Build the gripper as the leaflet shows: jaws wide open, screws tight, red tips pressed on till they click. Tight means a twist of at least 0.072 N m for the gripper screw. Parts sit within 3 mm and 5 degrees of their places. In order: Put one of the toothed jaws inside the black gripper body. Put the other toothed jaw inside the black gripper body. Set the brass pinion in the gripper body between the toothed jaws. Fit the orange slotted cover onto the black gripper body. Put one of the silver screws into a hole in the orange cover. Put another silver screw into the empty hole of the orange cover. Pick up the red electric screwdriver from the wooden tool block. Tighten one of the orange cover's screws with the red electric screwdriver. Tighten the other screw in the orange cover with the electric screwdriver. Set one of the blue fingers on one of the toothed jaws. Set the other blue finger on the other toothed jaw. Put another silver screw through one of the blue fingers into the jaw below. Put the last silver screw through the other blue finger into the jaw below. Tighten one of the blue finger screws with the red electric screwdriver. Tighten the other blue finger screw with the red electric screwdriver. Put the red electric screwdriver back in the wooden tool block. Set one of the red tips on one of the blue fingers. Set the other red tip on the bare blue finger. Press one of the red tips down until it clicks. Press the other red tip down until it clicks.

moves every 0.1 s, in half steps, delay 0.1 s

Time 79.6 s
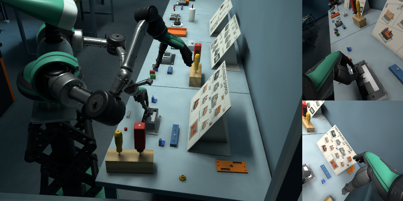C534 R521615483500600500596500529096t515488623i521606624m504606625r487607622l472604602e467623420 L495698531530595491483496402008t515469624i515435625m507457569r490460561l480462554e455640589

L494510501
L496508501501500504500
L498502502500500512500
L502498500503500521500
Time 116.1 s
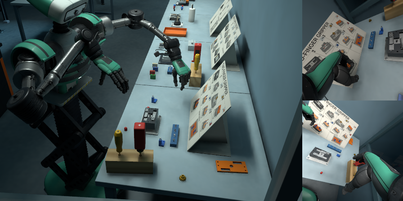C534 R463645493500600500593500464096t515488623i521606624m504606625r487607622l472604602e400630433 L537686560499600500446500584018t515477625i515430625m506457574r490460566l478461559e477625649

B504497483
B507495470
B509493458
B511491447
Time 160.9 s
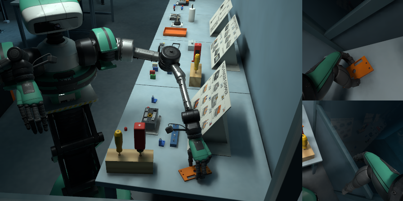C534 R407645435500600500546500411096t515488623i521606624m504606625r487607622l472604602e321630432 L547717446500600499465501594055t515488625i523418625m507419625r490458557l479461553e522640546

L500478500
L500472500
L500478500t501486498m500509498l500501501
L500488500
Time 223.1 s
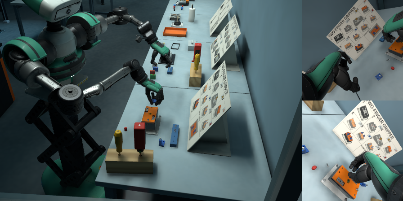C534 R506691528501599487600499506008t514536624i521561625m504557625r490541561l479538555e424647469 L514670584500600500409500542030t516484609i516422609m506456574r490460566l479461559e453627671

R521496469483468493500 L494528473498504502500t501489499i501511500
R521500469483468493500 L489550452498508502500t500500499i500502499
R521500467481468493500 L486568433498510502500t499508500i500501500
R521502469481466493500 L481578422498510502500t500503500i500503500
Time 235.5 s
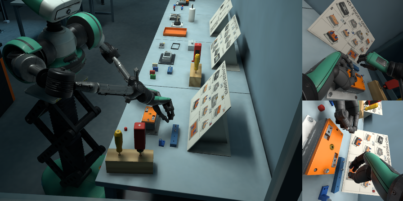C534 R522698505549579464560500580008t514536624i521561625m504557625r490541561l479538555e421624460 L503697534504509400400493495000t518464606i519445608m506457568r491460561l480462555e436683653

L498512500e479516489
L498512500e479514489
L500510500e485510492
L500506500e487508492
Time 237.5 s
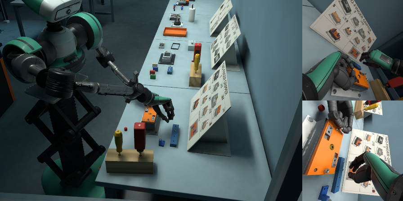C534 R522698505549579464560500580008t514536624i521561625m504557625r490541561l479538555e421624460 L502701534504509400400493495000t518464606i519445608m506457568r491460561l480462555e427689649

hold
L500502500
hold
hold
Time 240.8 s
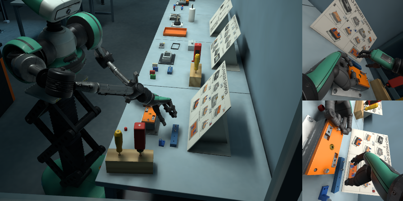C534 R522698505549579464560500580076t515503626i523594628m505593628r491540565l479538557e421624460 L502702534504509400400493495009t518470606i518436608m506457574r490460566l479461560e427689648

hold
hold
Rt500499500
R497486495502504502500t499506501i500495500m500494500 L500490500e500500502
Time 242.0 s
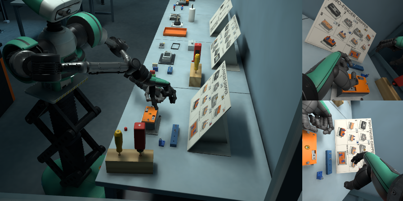C534 R515667494529586458583498555070t515504625i523589626m506589625r491540565l478539559e413607457 L507694533501535406400497497009t518470606i518436608m506457574r490460566l479461560e449672655

R470422443511536508500t500511500i500497500m500496500r500500499l501500500 L523482493541508496500
R460450427511536508500t500497500i500503500m500503501r500500501l501500501 L518480501541508496500
R452474412511534506500m500502500 L511472510541510496500
R448492401512534504500e442498465 L500466526539512496500
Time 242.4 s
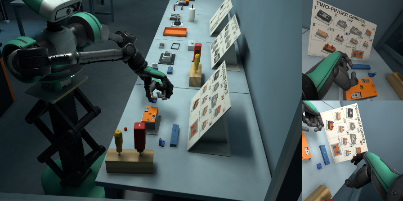C534 R508653482515590460594499533062t515509625i523587626m506587626r490540565l479539559e405600454 L511691533499560420400500502009t518470606i518436608m506457574r490460566l479461560e462661653

R444498399512534504500 L489458545539512496500
R444498399512534504500 L483454560539514496500
R444498401510534503500 L478452566537516495500
R454506416508528503500 L476452565537516495500
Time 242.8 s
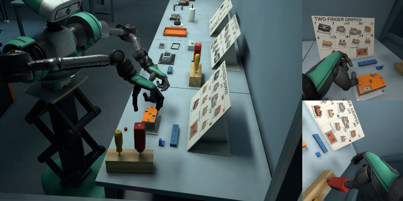C534 R496652461504594466600499510068t515506625i523588626m506588625r490540566l479539559e393601446 L509683543495579439401502511009t518470606i518436608m506457574r490460566l479461560e465649657

R470520445506518503500 L479454564537516495500
R486524472504510501500 L486456565537516495500
L496464570537518493500
R500504500 L509470574536518491500
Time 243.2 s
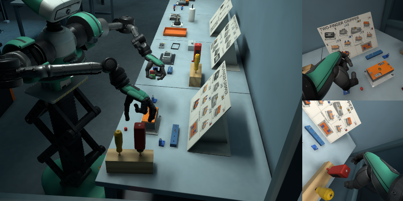C534 R490656451499595470600500498068t515506625i523588626m506588625r490540566l479539559e385605442 L506674558492592462402501522009t518470606i518436608m506457574r490460566l479461560e462639663

L521478578534520489500
L529484577534520489500
L533486578534520489500
L529488567528516490500
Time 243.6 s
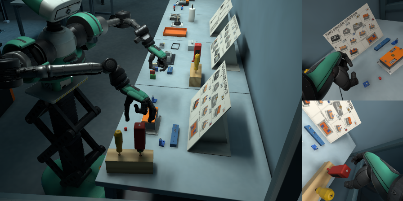C534 R490656451499595469600500498068t515506625i523588626m506588625r490540566l479539559e385605442 L510671575496599486406501535009t518470606i518436608m506457574r490460566l479461560e457632668

L521492552521512493500
L510494530513508496500
L504496513
L502498502
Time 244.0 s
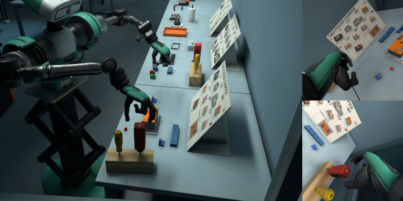C534 R490656451499595469600500498068t515506625i523588626m506588625r490540566l479539559e385605442 L514669584500600499410500543009t518470606i518436608m506457574r490460566l479461560e453629671

hold
hold
R500512498500496500500
R501528496500494502500
R501540496500494502500
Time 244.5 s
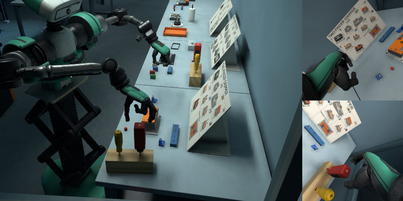C534 R491657451500595469600500499068t515506625i523588626m506588625r490540566l479539559e385605442 L514669584500600499410500543009t518470606i518436608m506457574r490460566l479461560e453629671

R500544498
R500546500e502508498
R500542500
R500530500
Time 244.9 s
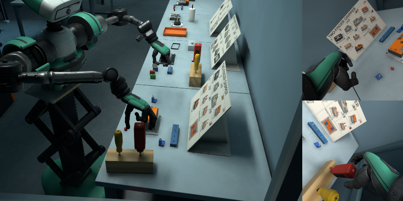C534 R491666451499595469600501501068t515506625i523588626m506588625r490540566l479539559e386608442 L514669584500600499410500543009t518470606i518436608m506457574r490460566l479461560e453629671

R500520500
hold
hold
hold
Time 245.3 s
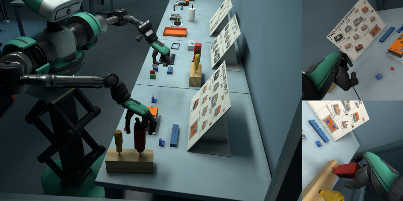C534 R491671451500595469600501501068t515506625i523588626m506588625r490540566l479539559e387609441 L514669584500600499410500543009t518470606i518436608m506457574r490460566l479461560e453629671

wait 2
Rt500503500i500496500m500494500
Rt500508500i500490500m500489500
Rt500509500i500490500m500488500
Rt500509500i500489500m500488500
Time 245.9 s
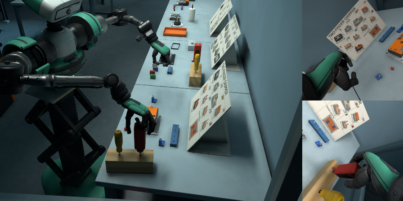C534 R491671451500595469600501501056t515510625i523582626m506581625r490540566l479539559e387609441 L514669584500600499410500543009t518470606i518436608m506457574r490460566l479461560e453629671

Rt500509500m500495500
Rt500509500i500494500m500495500
Rt500501499i500498499m500498499
Rt501510497i500493498m500493498r500500499l500500499
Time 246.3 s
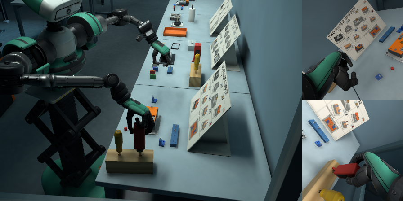C534 R491671451500595469600501501040t515519625i523574626m506573626r490540566l479539559e387609441 L514669584500600499410500543009t518470606i518436608m506457574r490460566l479461560e453629671

Rt502524494i499487497m499487496r500500497l500500497
Rt503533490i498484496m499484495
Rr500500497
Rt503535488i498481495m500482494r500500497l501501498
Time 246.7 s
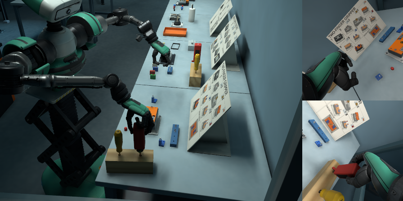C534 R491671451500595469600501501036t515520624i523572625m506571625r490540563l479539557e387609441 L514669584500600499410500543009t518470606i518436608m506457574r490460566l479461560e453629671

Rt503534489l501501498
Rt502532490i499482496m500483494r500500497l501501498
Rt502529492i499484497m499485495r500500497l500500498
Rt501524493i499487497m499487496l500500498
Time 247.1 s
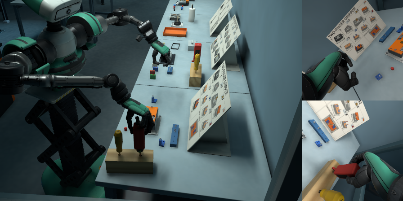C534 R491671451500595469600501501036t515520624i524571625m507571625r490540560l479540554e387609441 L514669584500600499410500543009t518470606i518436608m506457574r490460566l479461560e453629671

Rt501517496i499491498m499491497r500501497l500500498
R498494500t500513497i499493498m500493498l500501498
R498488500t500511498i499494499m500494498
R500476500t500513498i499493499m500493498r499501499
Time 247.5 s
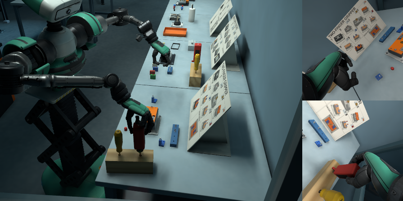C534 R491670451500595469600501501037t516519624i524572625m506571625r490541557l479541552e387609441 L514669584500600499410500543009t518470606i518436608m506457574r490460566l479461560e453629671

R500464502t500519496i499490498m499491497r499502499l500501499
R499452504t501523495i499489498m499489497
R500442502
R500436502t501524494i499488497m500488496
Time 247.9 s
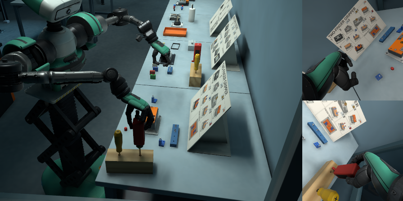C534 R491663451500595469600501501037t516519624i524571626m506570625r490543556l478542551e386608442 L514669584500600499410500543009t518470606i518436608m506457574r490460566l479461560e453629671

R500442502t500522495
R500454502t500520496i499489498m500489497
R498470500t500519496i499490498m500490497
R500484500t500518496
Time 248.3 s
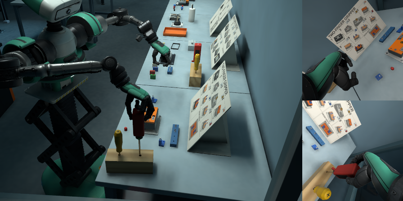C534 R491653451500595469600501501037t515519624i524571626m507570626r490543556l478542551e385605442 L514669584500600499410500543009t518470606i518436608m506457574r490460566l479461560e453629671

R500492500t500517497i499491498m499491497
Rt500516497i499492498
Rt500515497m499492497
Rt500515497i499493498
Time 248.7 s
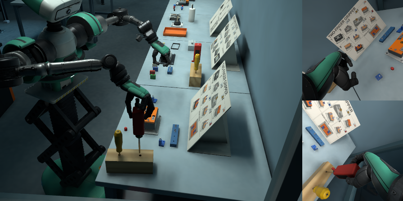C534 R491652451500595469600501501037t515518625i524571626m506570626r490543556l478542551e385604443 L514669584500600499410500543009t518470606i518436608m506457574r490460566l479461560e453629671

hold
Rt501518497i499492499
R498496502t501521496i499491498m500490497
Rt501522495i499490498
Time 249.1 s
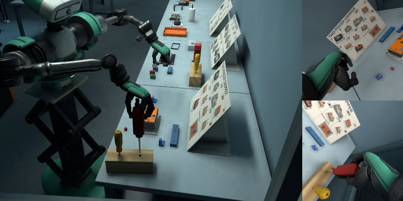C534 R491652451500595469600501501037t515518625i524571626m506570625r490543556l478542551e385604443 L514669584500600499410500543009t518470606i518436608m506457574r490460566l479461560e453629671

Rt501520496
Rt501518496i499491498
Rt501517497m499491497
Rl501498502
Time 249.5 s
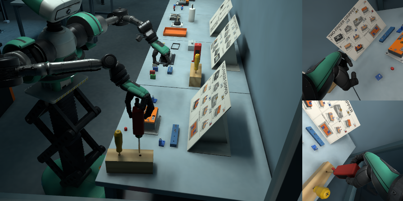C534 R491652451500595469600501501037t515519625i524571626m507570626r490543556l478542551e385604443 L514669584500600499410500543009t518470606i518436608m506457574r490460566l479461560e453629671

hold
Rm500491497l501498502
Rl502498502
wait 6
R503486523
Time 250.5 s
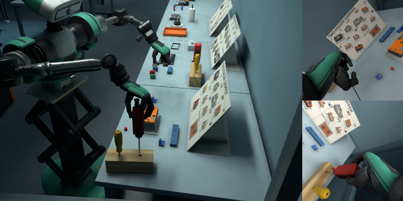C534 R491652451500595469600501501037t515518625i524571626m507570626r490543556l480539554e385604443 L514669584500600499410500543009t518470606i518436608m506457574r490460566l479461560e453629671

R505476549500504500500e516476514
R510474582498506500500e531464525
R512484601498508500500
R514488613500510500500
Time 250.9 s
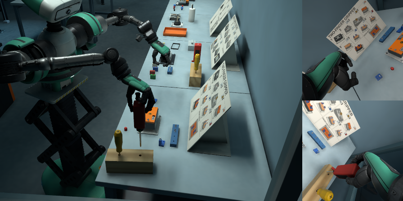C534 R492649459499595469600501499037t515518625i524571626m507570626r490543556l480539554e388600445 L514669584500600499410500543009t518470606i518436608m506457574r490460566l479461560e453629671

R512490613500510500500
R512488613500510500500
R514488613500510500500
R514486613500510502500e561468566
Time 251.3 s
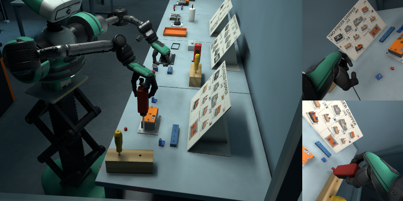C534 R495647482497595469600500492037t515518625i524571626m507570626r490543556l480539554e400594453 L514669584500600499410500543009t518470606i518436608m506457574r490460566l479461560e453629671

R512490611500508502500e557470569
R509498592500508500500
R507510566
R503510533
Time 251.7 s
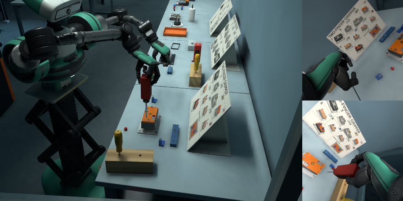C534 R497645504494595469599501486037t515518625i524571626m507570626r490543556l480539554e411589466 L514669584500600499410500543009t518470606i518436608m506457574r490460566l479461560e453629671

hold
hold
hold
R500496502500502500500
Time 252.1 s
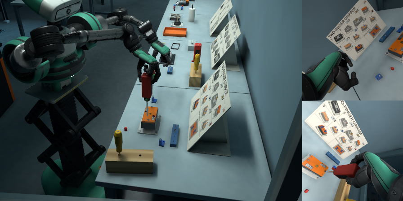C534 R498647508494595469599501485037t515518625i524571626m507570626r490543556l480539554e414589469 L514669584500600499410500543009t518470606i518436608m506457574r490460566l479461560e453629671

hold
hold
R498498500
hold
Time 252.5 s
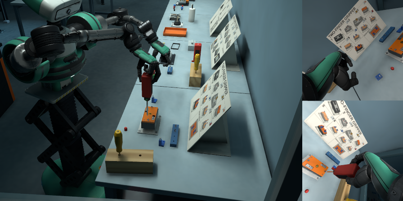C534 R498647508494595469599501484037t515518625i524571626m507570626r490543556l480539554e414589469 L514669584500600499410500543009t518470606i518436608m506457574r490460566l479461560e453629671

hold
R502504500
R504510499502500500500
R506518499502500502500
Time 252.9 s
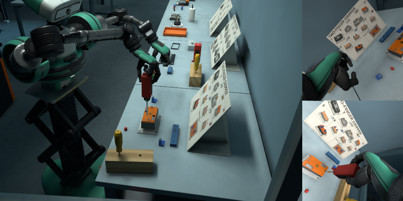C534 R498647508494595469599501484037t515518625i524571626m507570626r490543556l480539554e414589469 L514669584500600499410500543009t518470606i518436608m506457574r490460566l479461560e453629671

R508520497502500502500
R506518499
R502512500
R498508502
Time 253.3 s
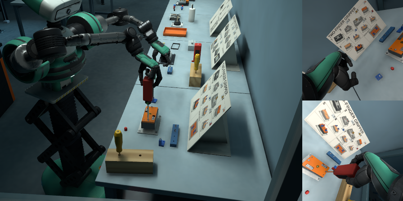C534 R499652508493595470599503484037t515518625i524571626m507570626r490543556l480539554e416591469 L514669584500600499410500543009t518470606i518436608m506457574r490460566l479461560e453629671

R498508502
R498508500
R500510498
hold
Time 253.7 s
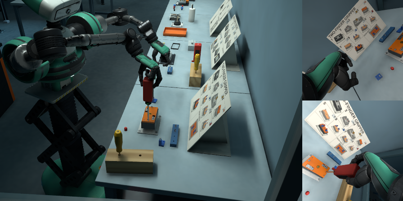C534 R499652508493595470599502484037t514518625i524570625m507570625r490543556l480539554e416592469 L514669584500600499410500543009t518470606i518436608m506457574r490460566l479461560e453629671

hold
hold
R498506498
hold
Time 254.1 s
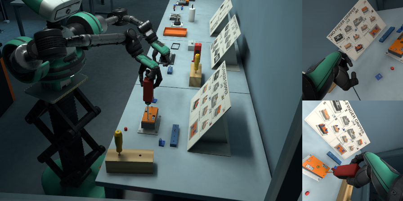C534 R499653508493595470599502484037t513518624i524570625m507570625r490543556l480539554e416592469 L514669584500600499410500543009t518470606i518436608m506457574r490460566l479461560e453629671

R500504498
hold
R500504502
hold
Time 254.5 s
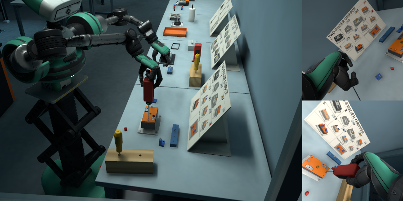C534 R500653508493595470599502484037t514518625i524570625m507570625r490543556l480539554e416592469 L514669584500600499410500543009t518470606i518436608m506457574r490460566l479461560e453629671

R498504502
R496504501
R494504499
hold
